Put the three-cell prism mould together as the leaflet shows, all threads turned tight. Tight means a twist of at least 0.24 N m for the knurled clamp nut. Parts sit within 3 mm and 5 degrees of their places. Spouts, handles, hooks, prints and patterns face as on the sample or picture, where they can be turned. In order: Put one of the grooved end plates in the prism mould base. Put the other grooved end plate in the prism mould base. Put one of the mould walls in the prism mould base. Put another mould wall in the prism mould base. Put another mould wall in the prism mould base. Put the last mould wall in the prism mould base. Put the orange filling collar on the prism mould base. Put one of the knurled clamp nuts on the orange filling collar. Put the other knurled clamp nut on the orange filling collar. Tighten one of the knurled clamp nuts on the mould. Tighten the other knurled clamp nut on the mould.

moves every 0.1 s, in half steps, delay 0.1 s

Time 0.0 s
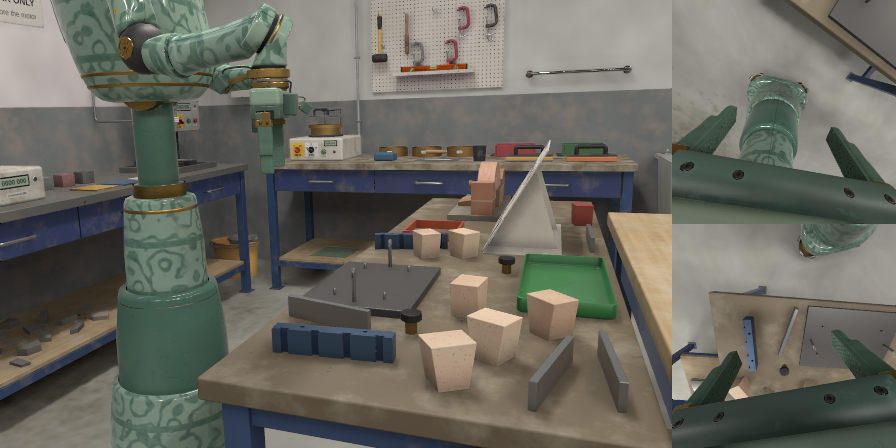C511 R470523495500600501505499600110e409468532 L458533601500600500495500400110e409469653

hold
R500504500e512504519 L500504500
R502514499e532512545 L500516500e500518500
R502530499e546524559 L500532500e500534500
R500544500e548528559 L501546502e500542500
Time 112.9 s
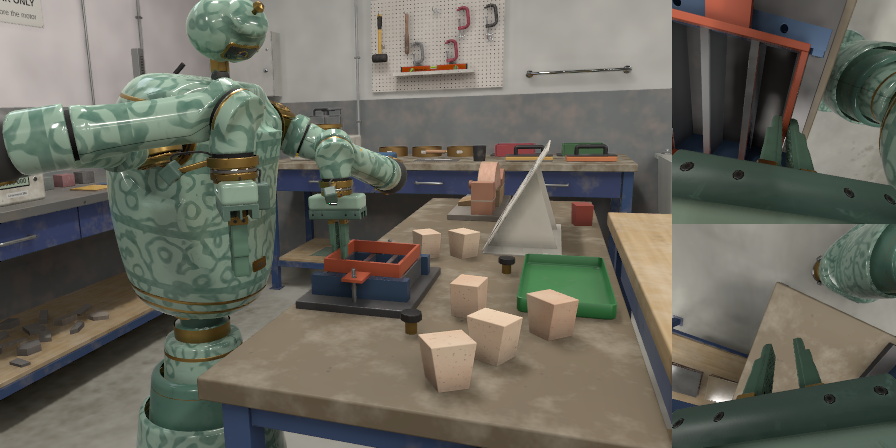C511 R463553447500600500471500596024e394507424 L498575544503600499406503535007e528539606

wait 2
L506502498
L507506500
L507512500
L507516500
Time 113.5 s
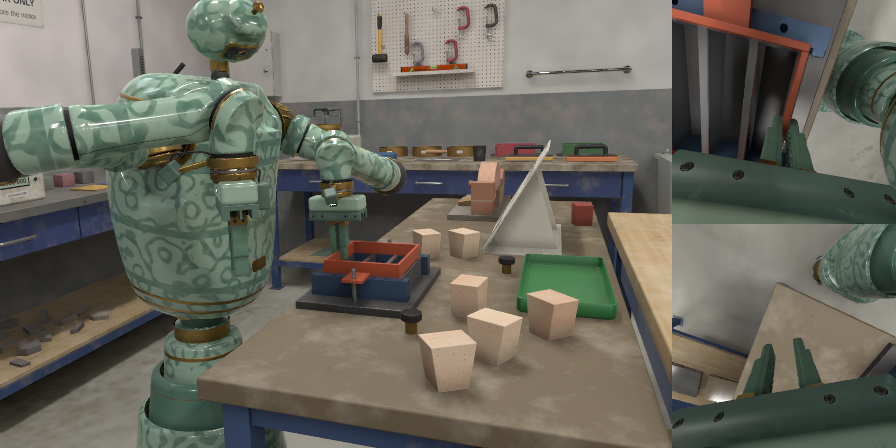C511 R463553447500600500471500596024e394507424 L498575544502600499406503535006e528540607

L502494499
L504494499
hold
hold
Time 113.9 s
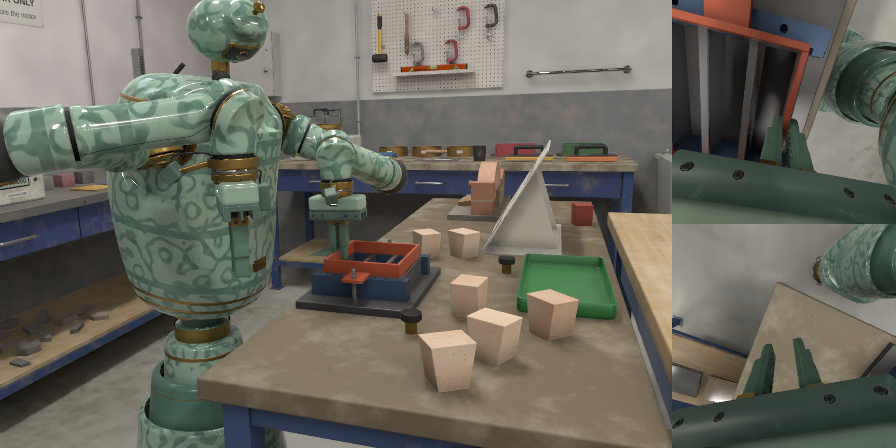C511 R464554446500600500471500596024e395507424 L498575544502600499406502535006e528539606

hold
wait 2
L509496498
L510500500
L510504500
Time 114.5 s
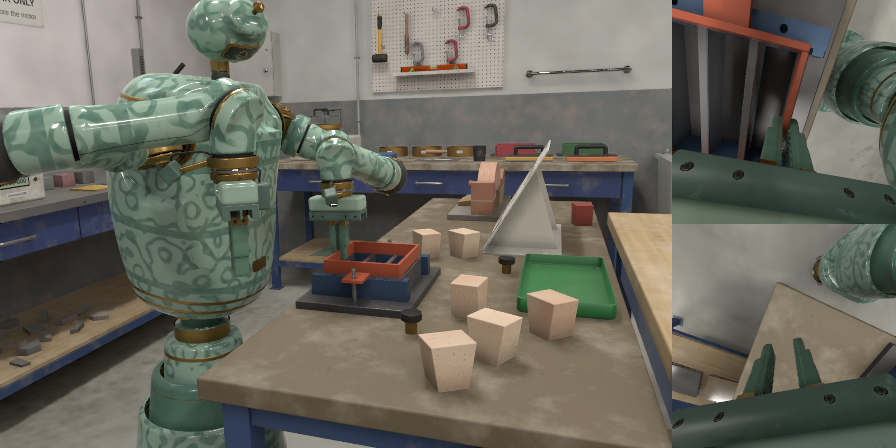C511 R463553447500600500471500596024e394507424 L498575544502600499406502535006e528539607

L510506500
L501494502
hold
hold
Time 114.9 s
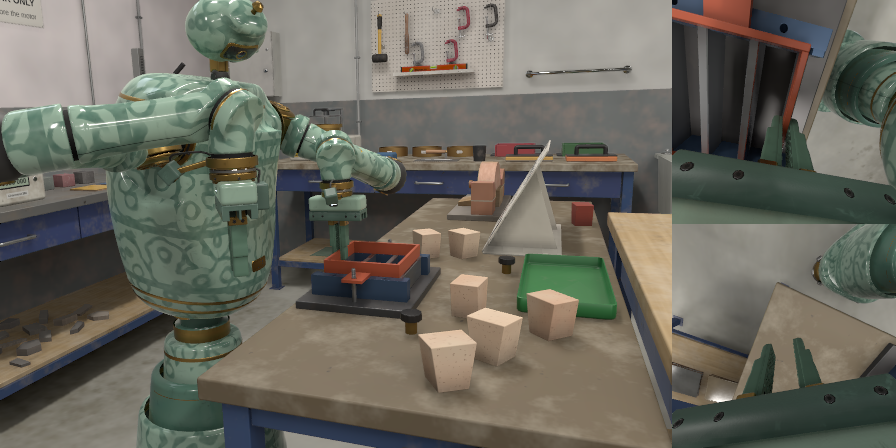C511 R463553446500600500471500596024e394507424 L498575544502600499406502535006e528539607

L502494499
hold
hold
L502478499
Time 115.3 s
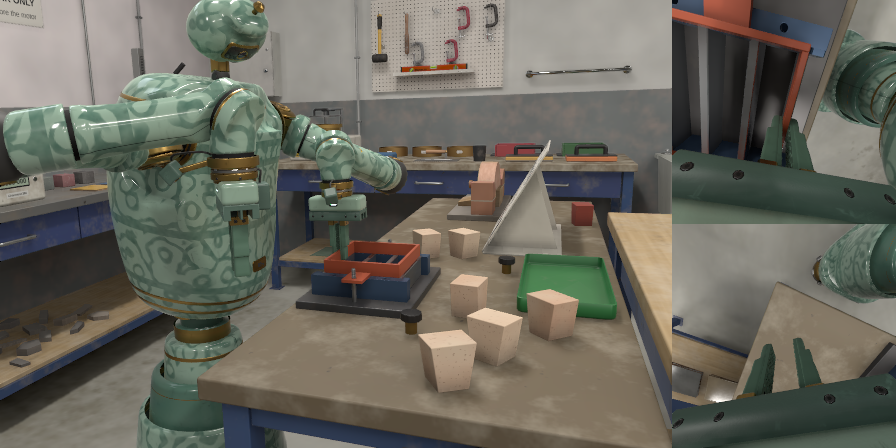C511 R464553447500600500471500596024e394507424 L498575544502600499406503535006e528539607

L502464499
L500456500
L500456500
L500456500
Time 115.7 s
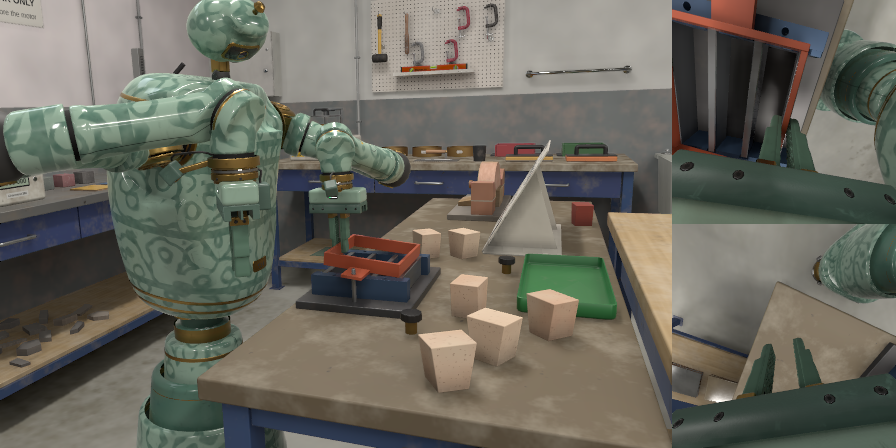C511 R464553446500600500471500596024e394507424 L498570544502600499406502535009e530534606

L498458501498502497500e508476497
L494470502e503488498
Le503492498
hold
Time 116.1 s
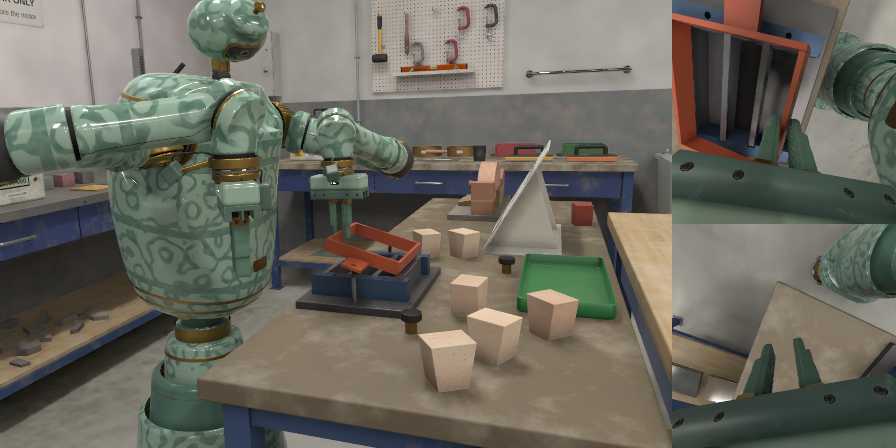C511 R464553446500600500471500596024e394506424 L499564544502600498406503535011e532529605

hold
L500496500495496491500
L500498500493498485500
L498500501493498480500
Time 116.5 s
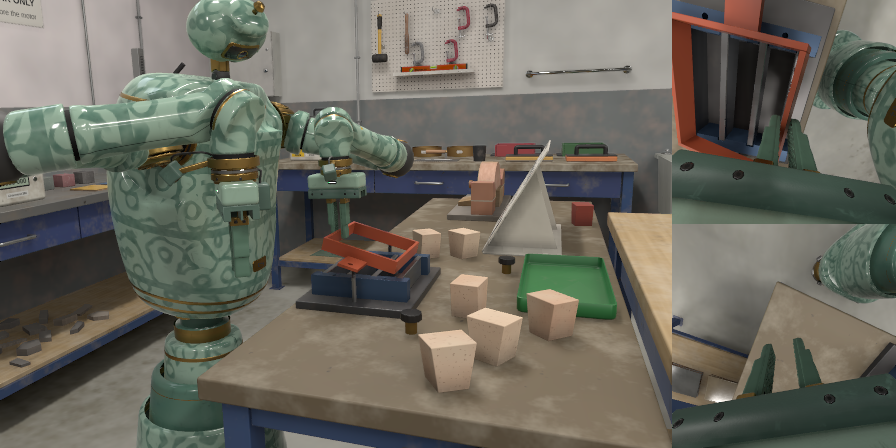C511 R464553446500600500471500596024e394507424 L498564544504600498406504535011e532529604

L498500501493498480500
L500500500493500480500
L500498500493500480500
L500498500494500482500
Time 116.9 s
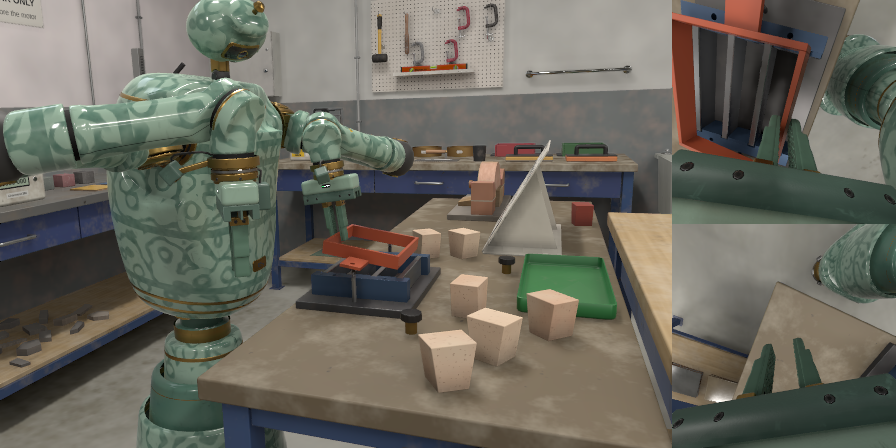C511 R464553446500600500471500596024e394507424 L498566544515599494407516533011e532528603

L497498500494500482500
hold
L498494501498500491500
hold
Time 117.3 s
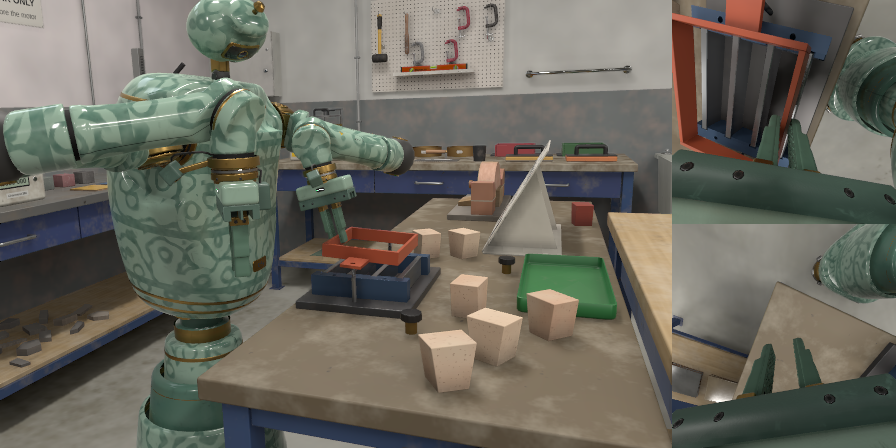C511 R464553446500600500471500596024e394507424 L497567544523597491409525532011e532527601

hold
hold
L502494499497500492500
L503494500498500491500
L501494502498500491500
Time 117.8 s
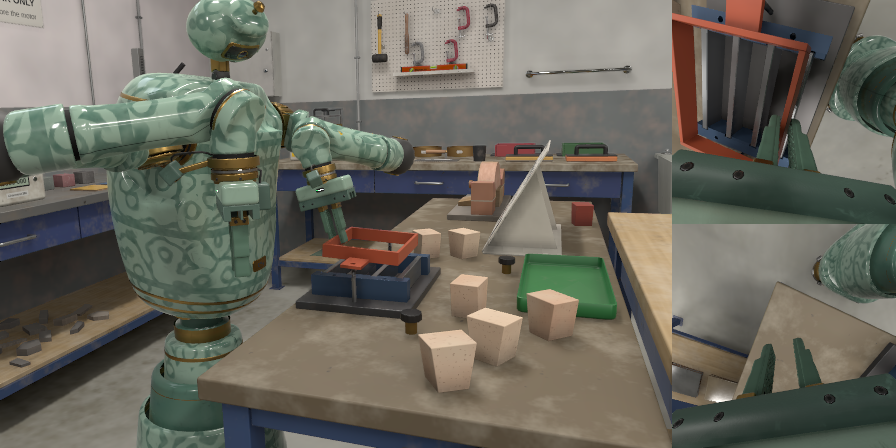C511 R464553446500600500471500596024e394507424 L498567544524597492409525532011e532527601

L502494499498500491500
L502498499498500491500
L500500500
L498502501
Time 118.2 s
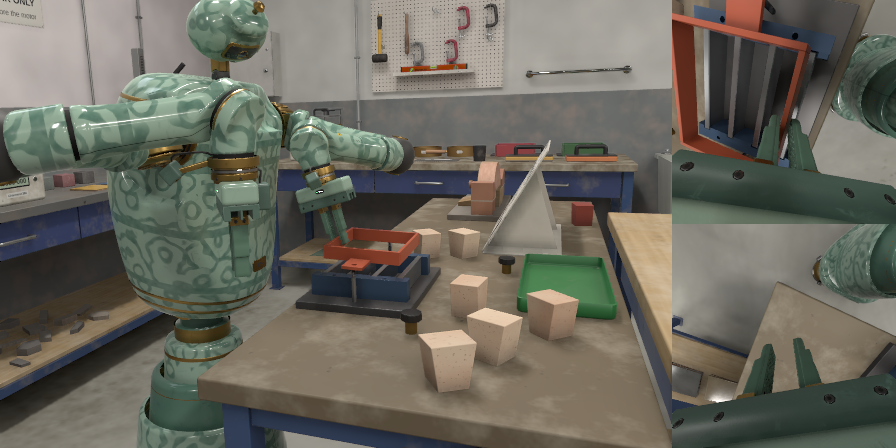C511 R464553446500600500471500596024e394507424 L498568544526596492409527532011e532527601

L501502502
L500504500
L500504500496500495500
L500504500
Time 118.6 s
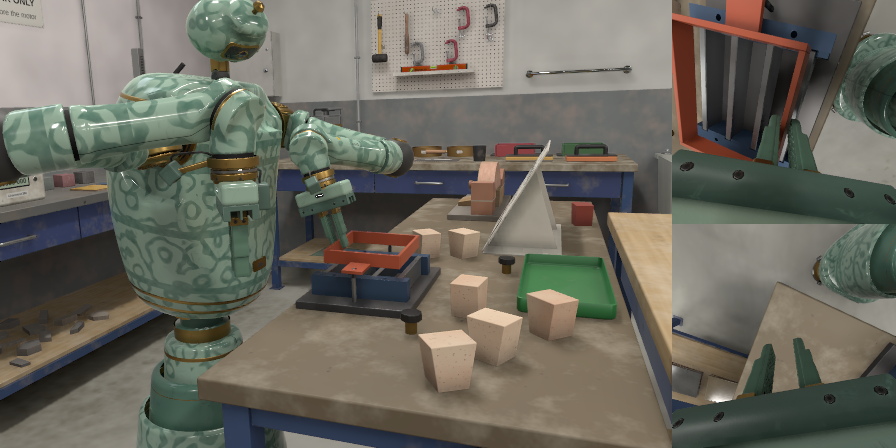C511 R464553446500600500471500596024e394507424 L498570544526596492410528533011e531529601

L500502500
L501502502
L500502500
L500502500
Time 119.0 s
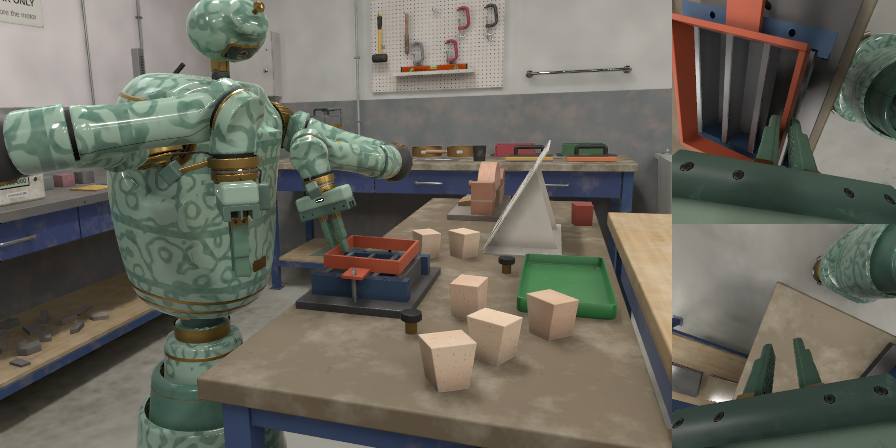C511 R464553446500600500471500596024e394507424 L498572544527596492410528533011e531531602

L500504500
L501506502
L500506500
hold
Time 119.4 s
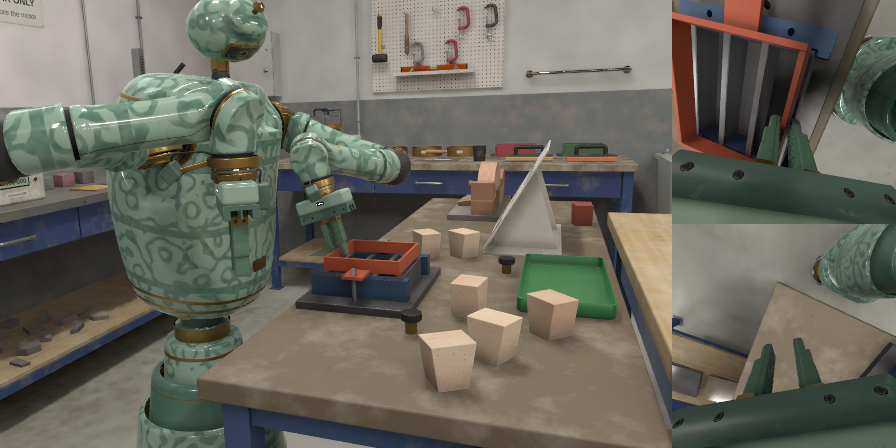C511 R464553447500600500471500596024e394507424 L498574544527596490410529532011e530534603

L500500500
hold
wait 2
L503500500502500499500
hold
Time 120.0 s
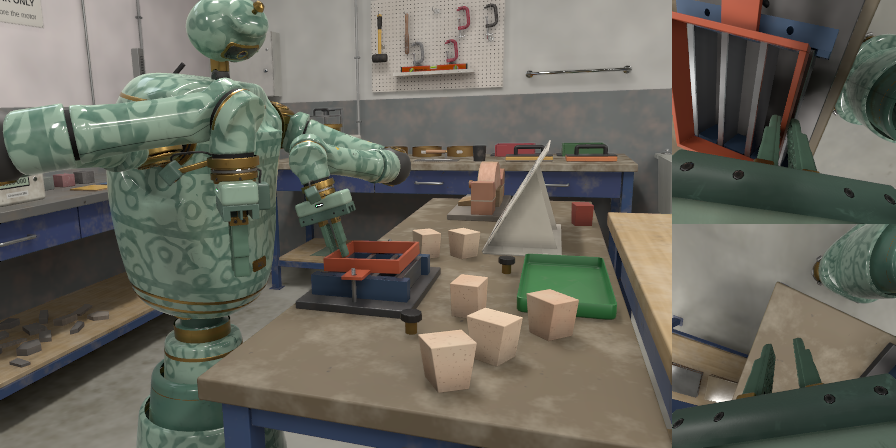C511 R464553447500600500471500596024e394507424 L498574544528596491410529532010e530533602

L502500503
L500500503
L498500501500500497500
L497500500502500499500
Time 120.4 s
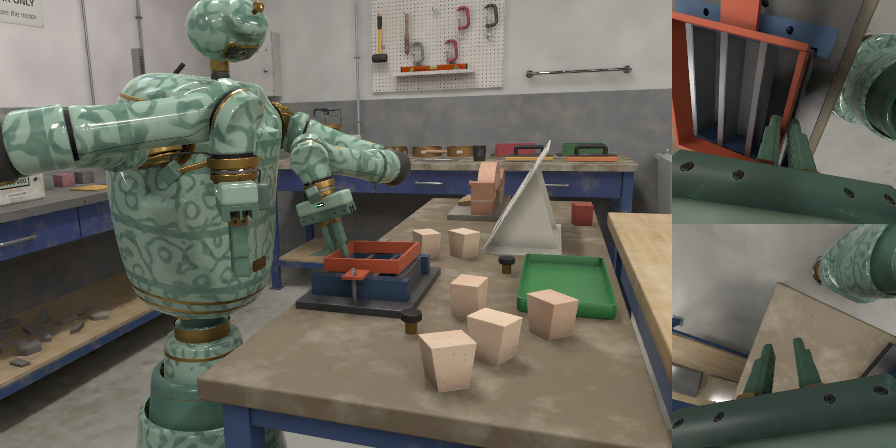C511 R463553446500600500471500596024e394507424 L498574544527596491410528533010e530533603

L498500497
L500500497
L503500498499500498500
L504500499
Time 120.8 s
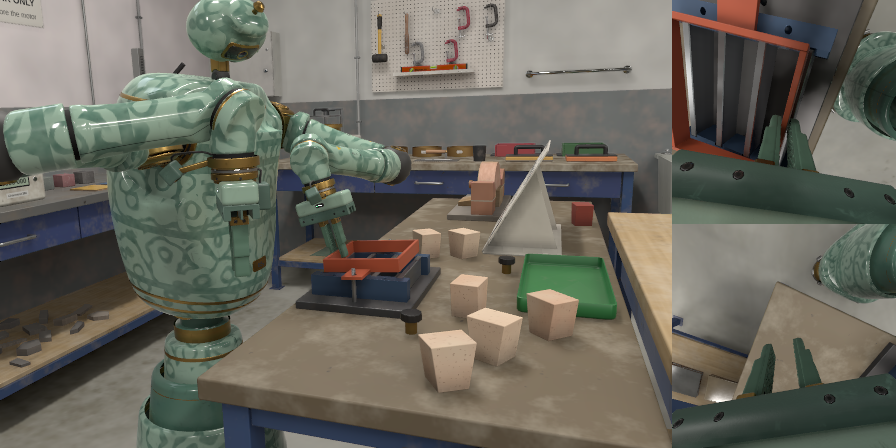C511 R464553447500600500471500596024e394507424 L498574544526596493409527533009e530533602

hold
L503500500
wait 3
L501500502
L500500503
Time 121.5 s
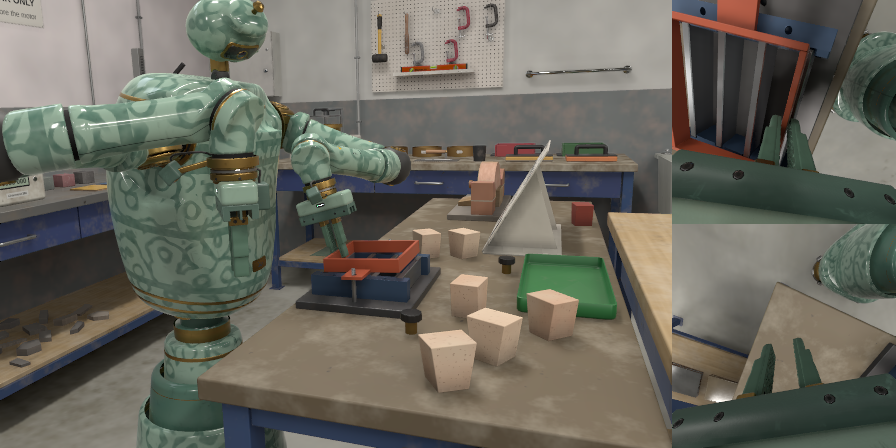C511 R463553446500600500471500596024e394507424 L498574544525596493409526533009e530533602

L501500504
hold
L500500503
L500498503498500497500
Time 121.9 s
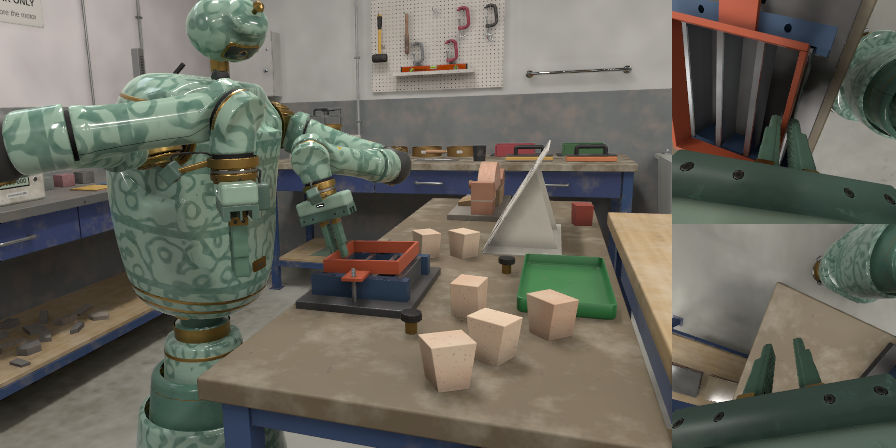C511 R464553446500600500471500596024e394507424 L498575545525597493409526533010e530533602

hold
hold
L498492501498500494500
hold
hold
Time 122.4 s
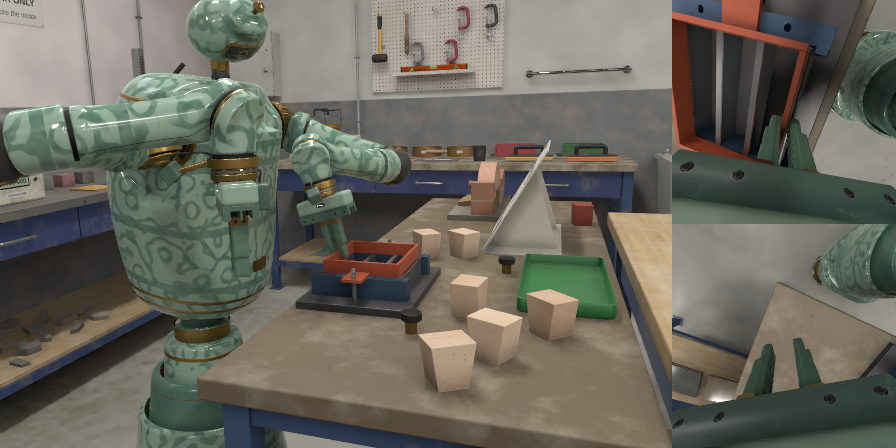C511 R464553446500600500471500596024e394507424 L498575545525597493409526533010e530533603

hold
L498492501
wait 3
L498492501498500494512
L498498501500500500500
hold
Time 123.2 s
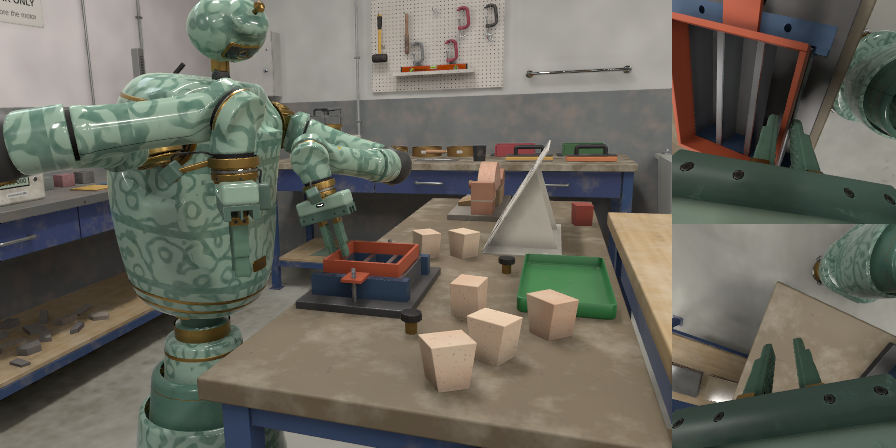C511 R464553446500600500471500596024e394507424 L498574545526596493410527533022e530533602

hold
hold
hold
L498496501
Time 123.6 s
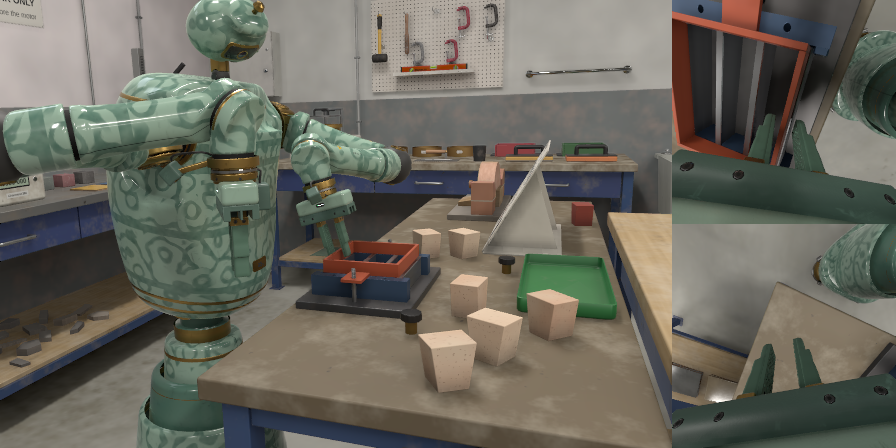C511 R464553446500600500471500596024e394507424 L498574545525597493409526533022e530533603

L501478502500500503500
L508456501500496503534
L535442506500480503500
L561444514501464504500e517444535
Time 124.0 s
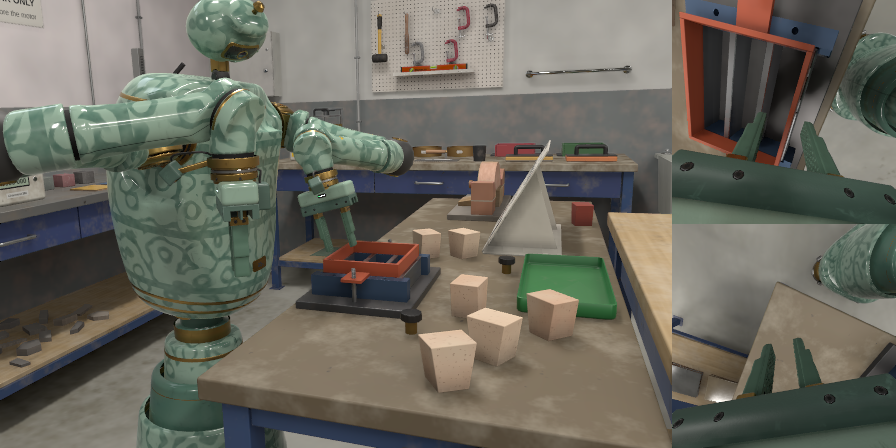C511 R464553447500600500471500596024e394507424 L499568545524597493408525531055e532528602

L586464520500452507500
L597488521500444510500
L601500523499440508500
L601500523499440508500e500498543
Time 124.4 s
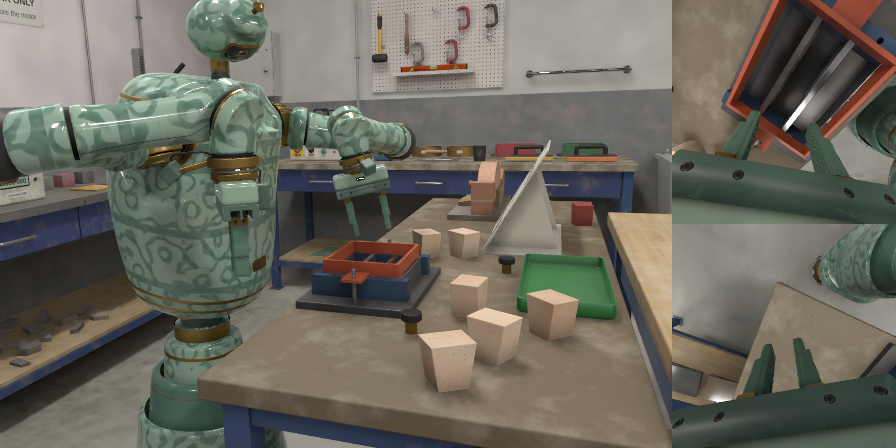C511 R464553447500600500471500596024e394506424 L518562549519598502402519495056e534519612

L600498521498440507500e498500534
L600500521498440507500e498498527
L601500520496440505500e499496518
L600500519495442504500e500494513
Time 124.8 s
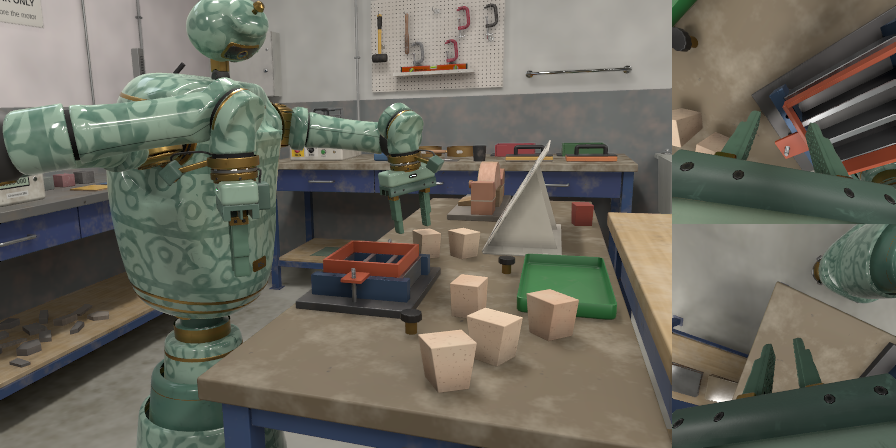C511 R464553447500600500471500596024e394507424 L539562554511599507413513453056e534519620

L600500519495442504500e499498506
L599498517494440505500
L599500517492440503500
L601500516493440500500
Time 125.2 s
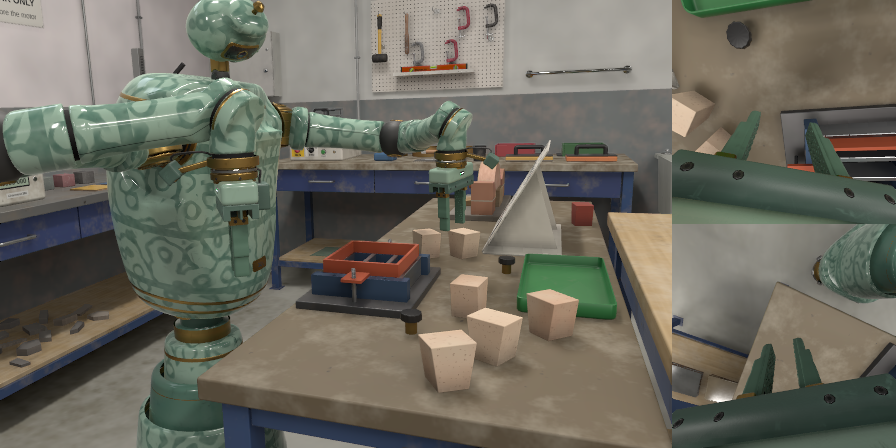C511 R464553447500600500471500596024e394507424 L561562558503600506442507419056e534518621

L602500515493440500500
L599502514493442500500
L585514512492452499500
L566530510493462498500
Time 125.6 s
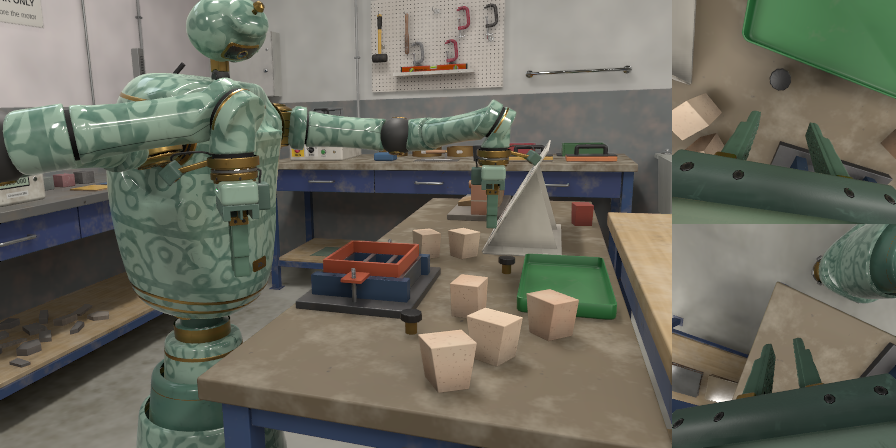C511 R464553446500600500471500596024e394507424 L584564562499600500485500401056e535516613

L539542505498478497500
L516546501500492497500
L502530499
hold
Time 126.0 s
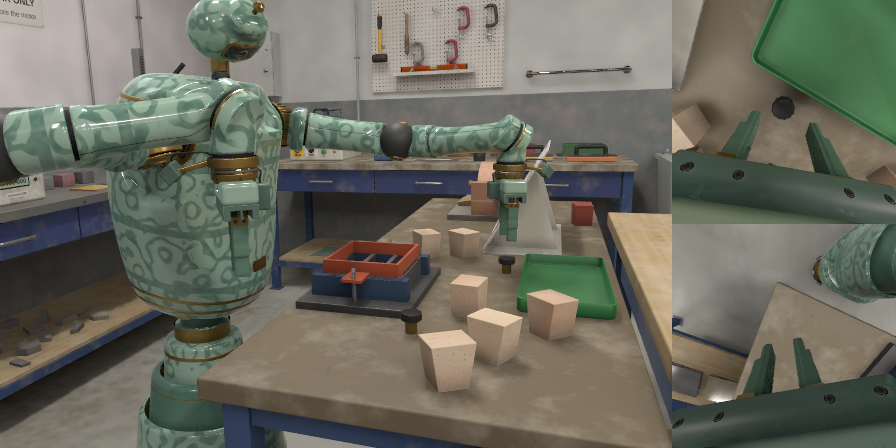C511 R464553446500600500471500596024e394507424 L590572562499600499495499400056e535519609

hold
hold
hold
L500520500
L498540501
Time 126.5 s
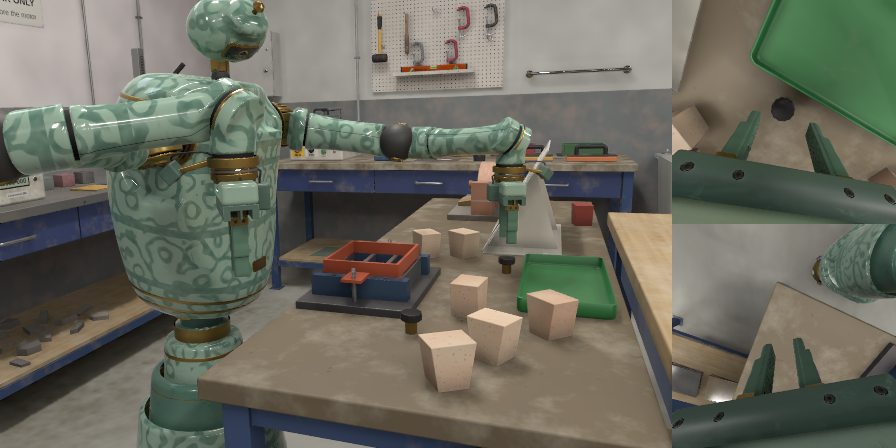C511 R464553446500600500471500596024e394507424 L590572562500600499495499400056e534519609

L498546501
L500542500502500499500
L499540498
L497536500
